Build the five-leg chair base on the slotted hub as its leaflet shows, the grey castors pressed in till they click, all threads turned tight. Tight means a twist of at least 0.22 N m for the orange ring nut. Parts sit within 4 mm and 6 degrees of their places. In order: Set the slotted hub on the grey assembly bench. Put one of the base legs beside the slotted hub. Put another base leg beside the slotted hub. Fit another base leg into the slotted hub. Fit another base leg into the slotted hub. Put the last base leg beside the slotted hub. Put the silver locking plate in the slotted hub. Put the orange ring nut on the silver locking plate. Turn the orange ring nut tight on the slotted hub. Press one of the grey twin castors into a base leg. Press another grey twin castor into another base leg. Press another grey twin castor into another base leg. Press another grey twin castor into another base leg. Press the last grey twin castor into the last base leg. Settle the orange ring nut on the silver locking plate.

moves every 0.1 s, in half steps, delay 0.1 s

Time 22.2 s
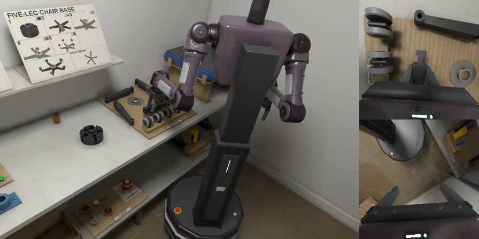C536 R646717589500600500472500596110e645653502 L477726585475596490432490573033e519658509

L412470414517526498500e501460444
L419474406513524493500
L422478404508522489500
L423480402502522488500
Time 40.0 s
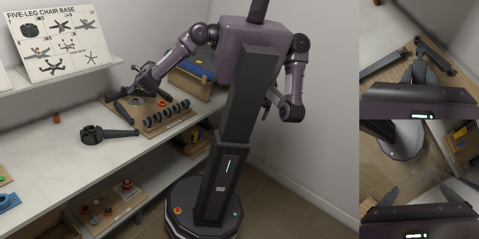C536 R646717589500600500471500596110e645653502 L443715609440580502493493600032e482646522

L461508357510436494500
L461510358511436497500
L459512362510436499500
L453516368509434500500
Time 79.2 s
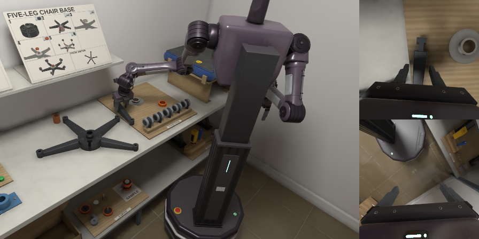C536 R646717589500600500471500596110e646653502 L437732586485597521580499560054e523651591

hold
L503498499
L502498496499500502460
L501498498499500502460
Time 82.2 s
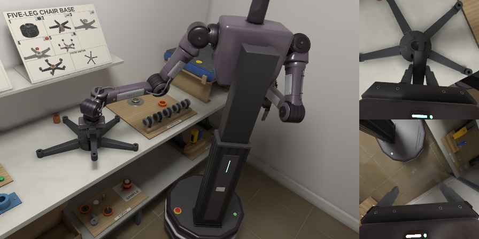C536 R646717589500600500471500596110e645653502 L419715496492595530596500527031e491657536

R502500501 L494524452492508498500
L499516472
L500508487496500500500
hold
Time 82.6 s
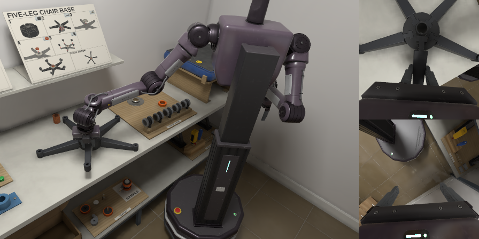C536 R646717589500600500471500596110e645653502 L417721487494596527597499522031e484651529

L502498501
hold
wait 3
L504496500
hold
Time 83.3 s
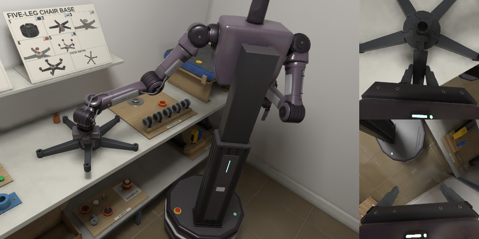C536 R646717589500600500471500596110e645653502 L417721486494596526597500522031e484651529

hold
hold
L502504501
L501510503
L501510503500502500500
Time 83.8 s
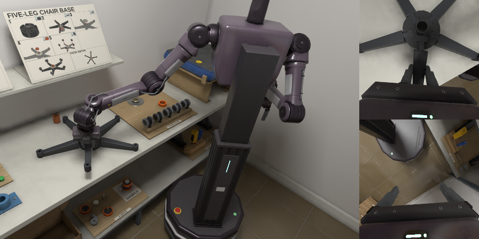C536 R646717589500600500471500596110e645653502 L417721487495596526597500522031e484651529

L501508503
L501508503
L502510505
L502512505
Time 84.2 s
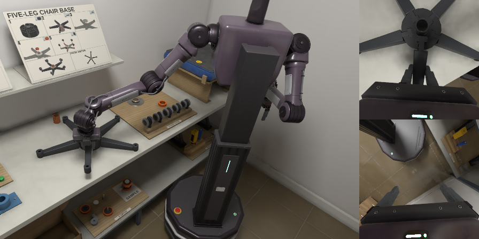C536 R646717589500600500471500596110e645653502 L417724487495596526598499522031e484650529

L501512503
hold
L503500499
hold
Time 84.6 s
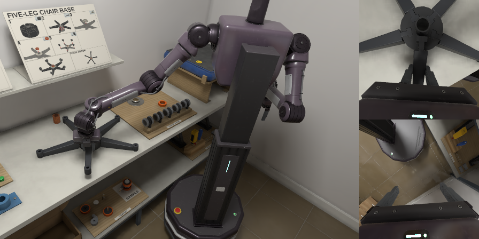C536 R646717589500600500471500596110e645653502 L417727488495596526598500522031e483650529

hold
L503516499
L503536499
L503538499
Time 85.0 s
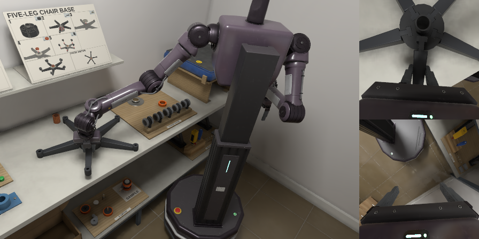C536 R646717589500600500471500596110e645653502 L417730488495596526598500522031e483649529

L502530501500500500517
L502514501
L502502501
hold
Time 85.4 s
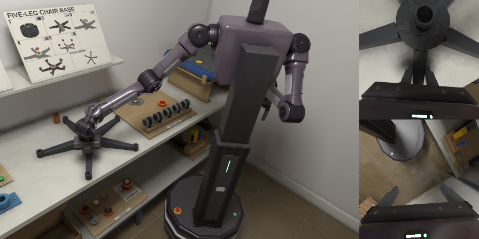C536 R646716589500600500471500596110e645653502 L417736488495596526598499522031e481648527

hold
hold
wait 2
R502496501 L502494501
R502484501e502482501 L502480501e500484500
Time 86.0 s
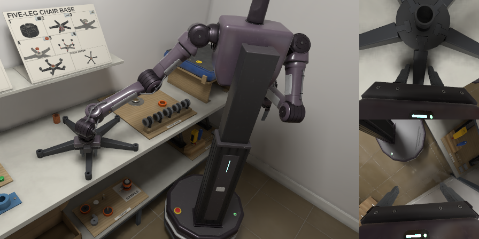C536 R646717589500600500471500596110e645653502 L417736488495596526598499522048e481647527

R503466499e500464500 L503464499e500464500
R503454499e503456499 L503452499e499456502
R502450501e512458499 L503448499e500460504
R502454501e511460501 L502450501e501462503
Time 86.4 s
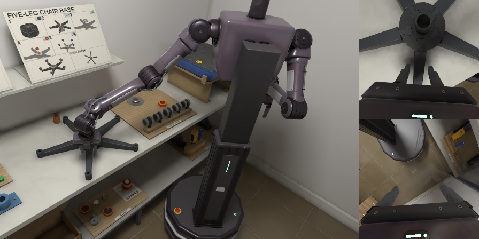C536 R646710589500600500471500596110e646647502 L417729488495596526598499522048e482642527

R503462499e503460499 L504458502e500460500
R502470501e495460502 L502468501e497456496
R502482501e488468501 L500480500e497462494
Re493486501 Le497482496
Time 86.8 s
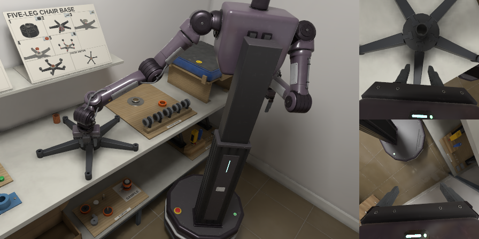C536 R646700589500600500471500596110e646638502 L417719488495596526598499522048e482633527

hold
hold
hold
hold
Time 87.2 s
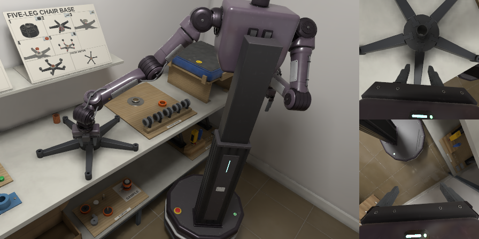C536 R646700589500600500471500596110e645636502 L417719488495596526598499522048e481631527

B501500504
B501500516
B501499532
B501498547
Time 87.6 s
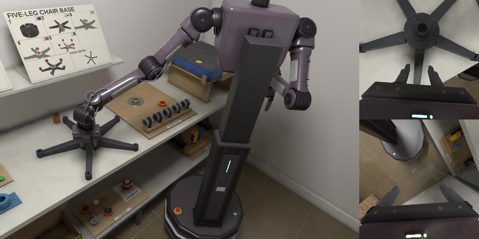C536 R645700590500600500470500595110e646636503 L418719485494596526597499524048e482631525

B502498558
B503498565
B503498568
B502499566
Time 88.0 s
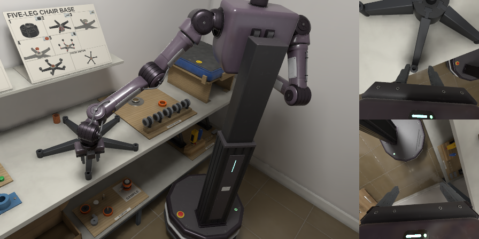C536 R634700600500600500454500589110e650636515 L428719458490596525592499540048e484631508

B502499561
B502498553
B502498541
B501499526
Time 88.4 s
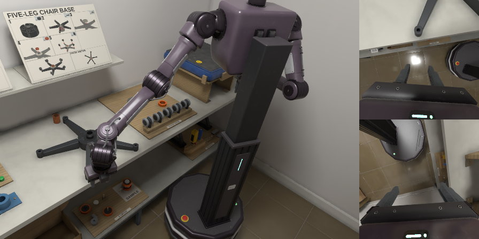C536 R620700609500600500438500578110e652636528 L445719430485596522582499557048e491631490

B500500510
hold
hold
hold
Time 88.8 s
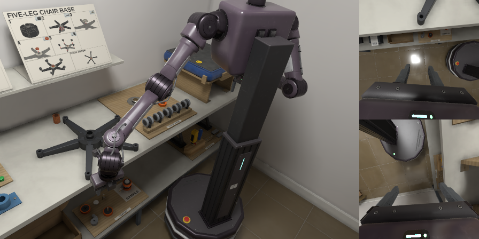C536 R617700611500600500434500575110e652636531 L450719424484596522580499560048e493631486

hold
hold
hold
hold
L502500513500506500526
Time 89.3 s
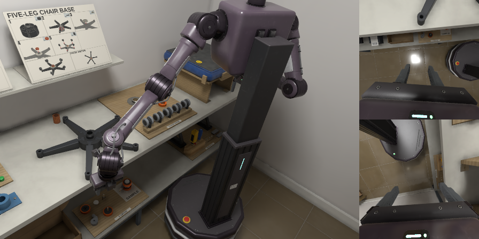C536 R617700611500600500434500575110e652636531 L450719424484596522580499560048e493631486

L504500532499516498500
L505502559496528498500
L505502586495542496500
L505504612494556495500
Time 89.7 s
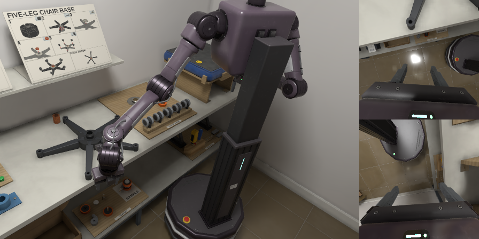C536 R617700611500600500434500575110e652636531 L451719433489597522588499547069e494636493

L504504628494564495500
L503506633492566496500
L503506633492566496500
L502506632493566498500
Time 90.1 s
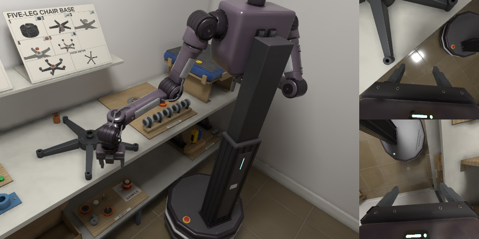C536 R617700611500600500434500575110e652636531 L451721461503598517600497500074e506647512

L502506629493568498500
L502508629493568500500
L502508629492566503500
L502506629492566503500
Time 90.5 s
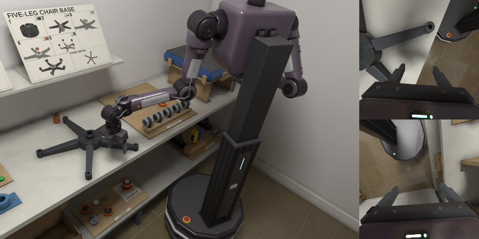C536 R617700611500600500434500575110e652636531 L451722490510599507587495450074e522651523

L502506629492566503500
L501506627495566506500
L501506627496566508500
L501506630497566510500
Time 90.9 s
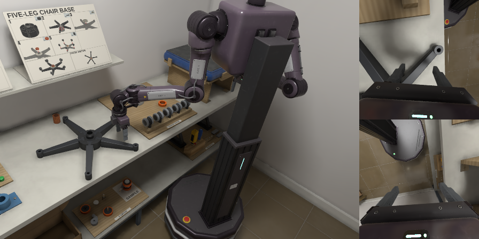C536 R617700611500600500434500575110e652636531 L451724519507600497551493414074e533651523

L502506632499568508500
L502506632500568510500
L502508632503566510500
L503508633506566511500
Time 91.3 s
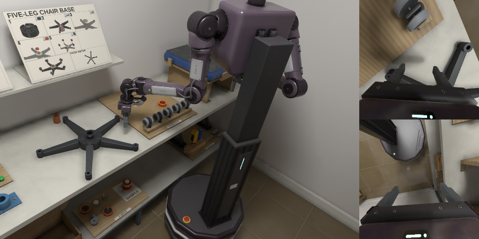C536 R617700611500600500434500575110e652636531 L451726549497600493502494400074e534651520

L503506633506568511500
L506506634507568510500
L507506635510568510500
L508508637512566509500
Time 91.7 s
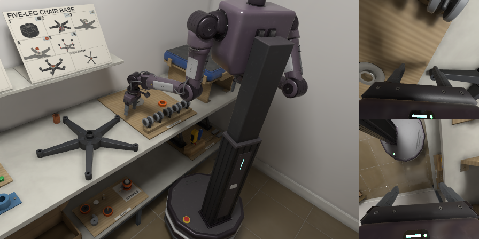C536 R617700611500600500434500575110e652636531 L452728579488599502452496412074e529651524

L510508636512566506500
L510506628511564504500
L510506618511558504500
L507506598510548503500
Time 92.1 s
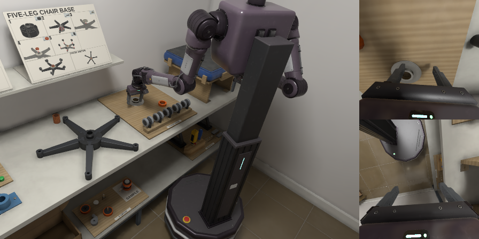C536 R617700611500600500434500575110e652636531 L454730608488598515416498446074e521650534

L504504575508538501500
L505502549507524500500
L505500529504514499500
L501500512
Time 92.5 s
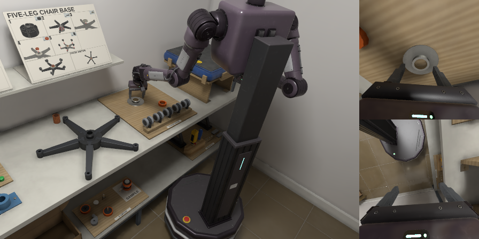C536 R617700611500600500434500575110e652636531 L456731623492597523405500469074e514646544

hold
L500498497500500500500
hold
hold
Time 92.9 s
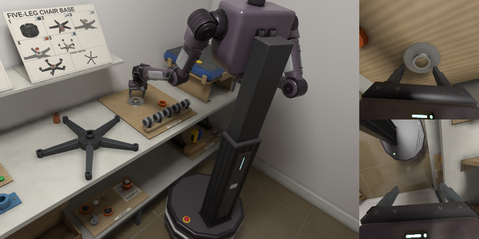C536 R617700611500600500434500575110e652636531 L455731624493597523405500470074e513645546

hold
L502500496
hold
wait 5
L497510492
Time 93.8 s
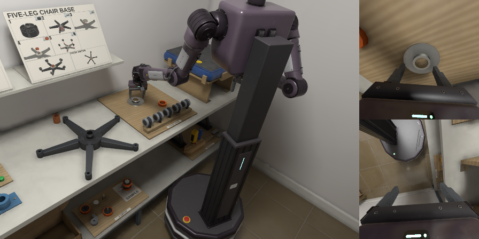C536 R617700611500600500434500575110e652636531 L455731624493597523405500470074e513645546

L492520486
L494522489
L499520496
L502512499
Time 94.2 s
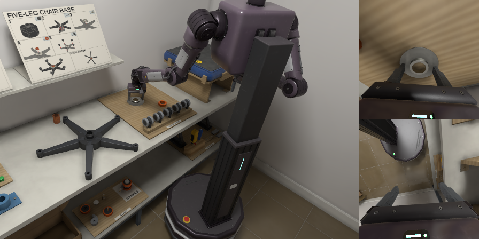C536 R617700611500600500434500575110e652636531 L454736622493597523405500470074e511645546

hold
hold
L503498498500500500460
L503498498500500500460
L502498499500500500460
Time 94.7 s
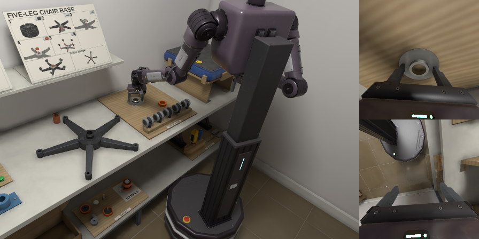C536 R617700611500600500434500575110e652636531 L454737622493597523405500470074e511644547

hold
L499498498500500500460
L500498497500500500460
L502498499500500500490
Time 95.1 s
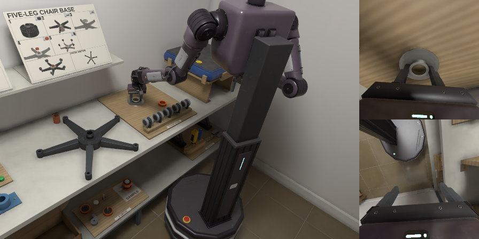C536 R617700611500600500434500575110e652636531 L454737622493597523405500470051e510644547

L502498499500500500490
L502498499500500500490
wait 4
L500484497
L497472490
L482470463
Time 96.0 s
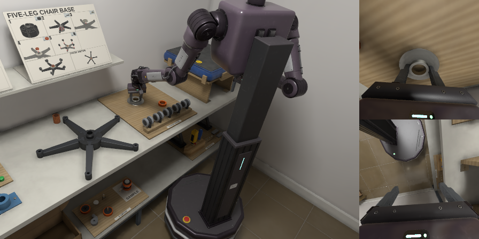C536 R617700611500600500434500575110e652636531 L454735622493597523405500470051e511645546

L468472434
L455474408
L447476394
L443478388
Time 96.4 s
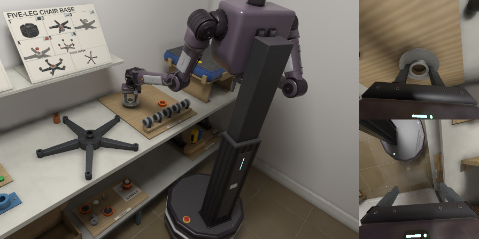C536 R617700611500600500434500575110e652636531 L446729606493597523405500470051e514648537

L441480386
L441482386
L444482387
L444482387
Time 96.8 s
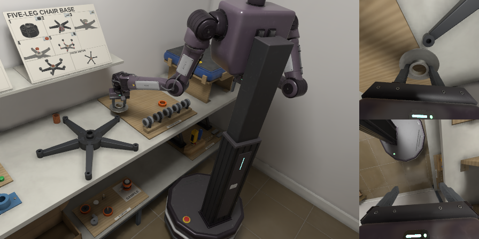C536 R617700611500600500434500575110e652636531 L433725581493597523405500470051e513649529

L443482385
L444484387e466492485
L444484387
L444484390
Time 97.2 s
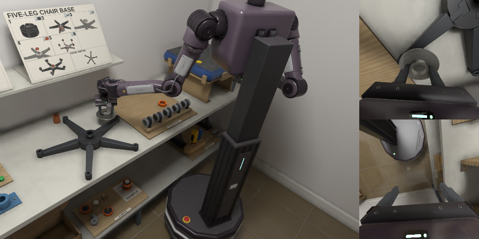C536 R617700611500600500434500575110e652636531 L420722555493597523405500470051e508648525

L446484393
L454486407
L465490424
L478492449
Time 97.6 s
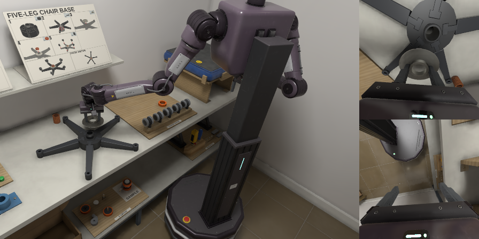C536 R616700611500600500434500575110e652636531 L408720534493597523405500470051e496643519

L489492468
L496496485
hold
hold
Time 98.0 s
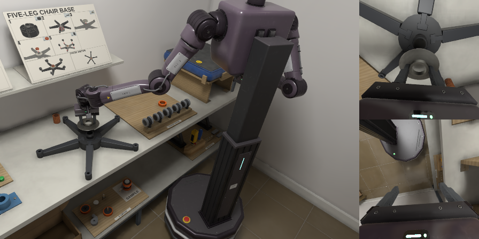C536 R617700611500600500434500575110e652636531 L405719528493597523405500470051e492641515

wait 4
L504496499
hold
hold
hold
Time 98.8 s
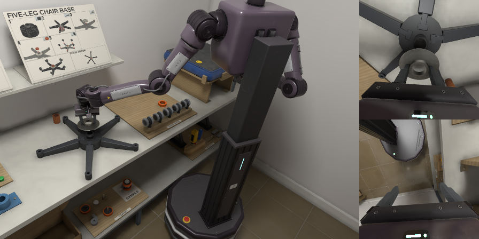C536 R617700611500600500434500575110e652636531 L406719528493597523405500470051e492641515

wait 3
L506496488
L509498473
L517500459
L521500451
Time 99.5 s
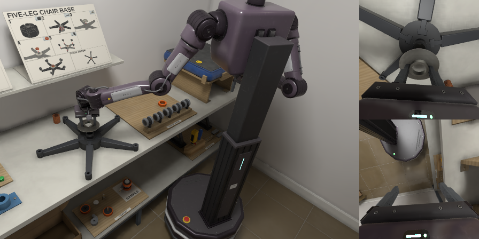C536 R617700611500600500434500575110e652636531 L407719524493597523405500470051e493641514

L521500451
L514500459
L511506474
L506512488
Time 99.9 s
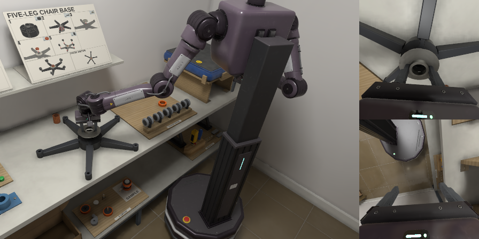C536 R617700611500600500434500575110e652636531 L410720514493597523405500470051e495642510

L504514495
L502512499
L502506499
hold
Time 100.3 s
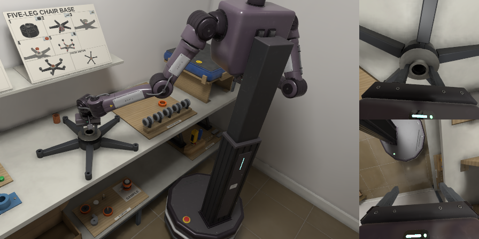C536 R617700611500600500434500575110e652636531 L411723513493597523405500470051e495641509

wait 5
L501496502
hold
hold
hold
L502508499
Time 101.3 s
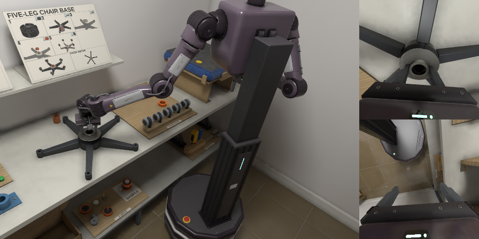C536 R617700611500600500434500575110e652636531 L410723514493597523405500470051e495641509

L502516499
L502518499
L503514498498500501516
L503506498
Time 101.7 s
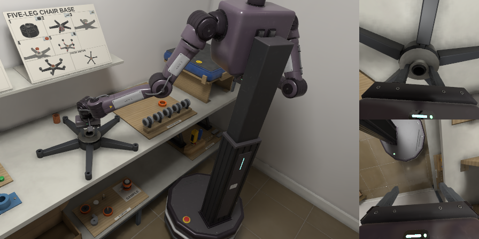C536 R617700611500600500434500575110e652636531 L410727514493597523405500470051e494641508

hold
L503498500
L503498500
hold
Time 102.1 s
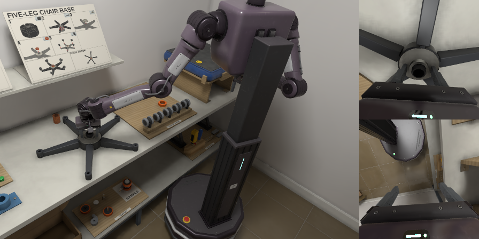C536 R617700611500600500434500575110e652636531 L410728513493597522405500470067e494641508

hold
hold
L501482502500500500511
L502464509
L501454537498500504500
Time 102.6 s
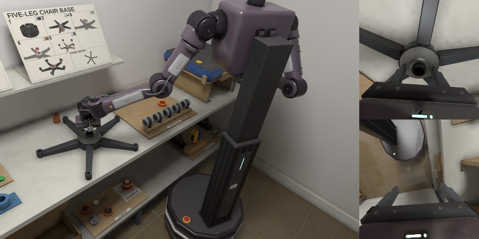C536 R617700611500600500434500575110e652636531 L410725514493597522405500470067e494641508

L503452570495500506500
L522460599494502505500e546526551
L542472614492502503500
L564488614493500500500
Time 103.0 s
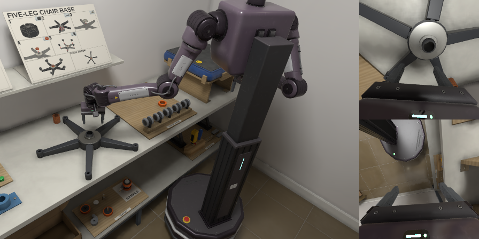C536 R617700611500600500434500575110e652636531 L413716531490598518404495471078e502646516

L581500607493500498500
L591508599495500496500
L594510597496500495500
L595514596496500495500
